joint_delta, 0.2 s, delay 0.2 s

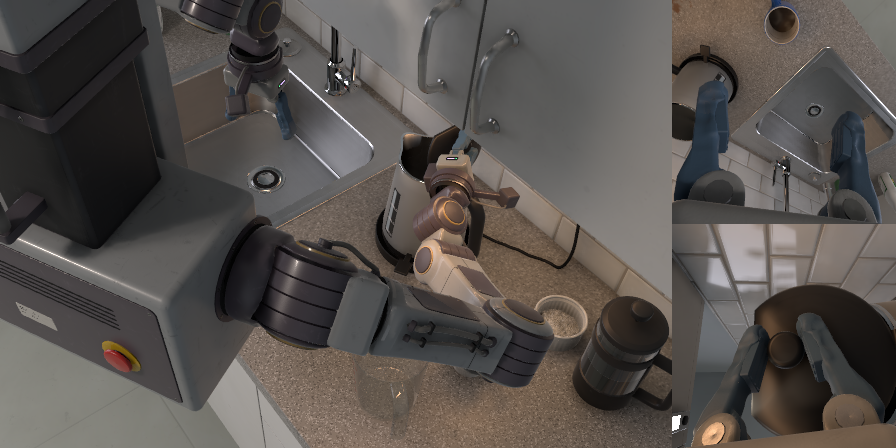R joints 42 54 103 99 -38 25 131, 539 -246 293, 99 11 -5, -1 -29 -96, 19. L joints 144 0 68 99 58 -50 13, 312 -9 438, 0 0 -100, 0 100 0, 72. Torso joints 742. Base. Camera -362 -448 1152, 59 28 -76, 44 -90 0

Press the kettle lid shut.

R583480488523664643419482 L500501501501500500501500 B500500500
